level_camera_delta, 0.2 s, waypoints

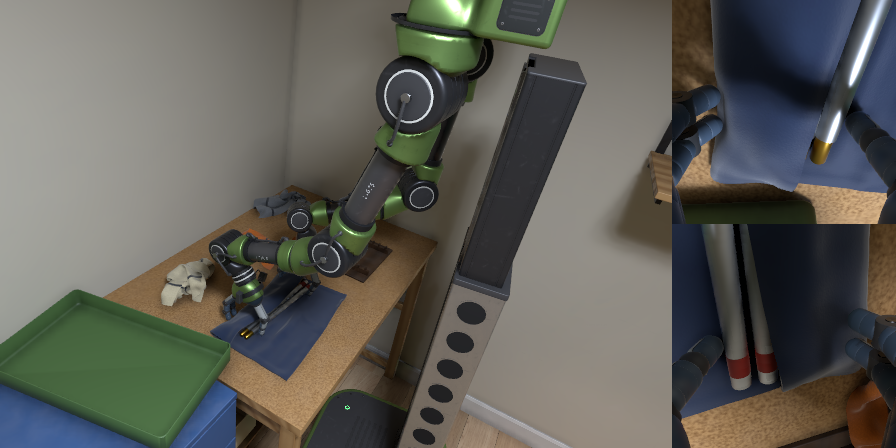R -10 903 1095, -22 97 13, -84 -26 47, 88, tips 0 -53 146, 12 52 147, -12 52 147. L -136 915 915, -3 100 1, 87 3 -49, 88, tips 0 54 146, 12 -52 146, -12 -52 146. Base. Camera 939, 7 52 85, 99 -13 0

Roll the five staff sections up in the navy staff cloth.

R498501501499500497523t500488500i500512500m500512500 L499501501500500499507t500504500i500496500m500496500 B500500500
